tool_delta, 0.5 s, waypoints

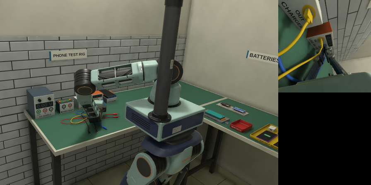R -213 608 1448, -5 6 100, -3 -100 6, 7. Base. Camera 657, 3 34 94, 100 -8 0

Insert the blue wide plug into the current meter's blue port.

R506502506499502500493 B500500500
